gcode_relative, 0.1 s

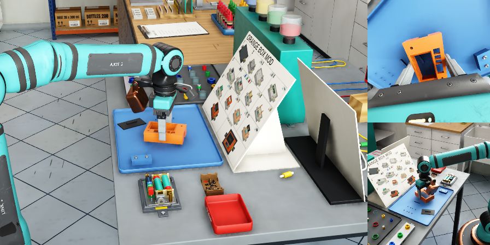R 477 303 36, 0 0 -100, -30 -96 0, 74. Camera 354 -1066 756, 11 89 -45, 99 -12 1

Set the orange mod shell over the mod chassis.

G91 G1 X-0.8 Y-7.2 Z11.8 A0.0 B0.0 C-1.6 S63.7
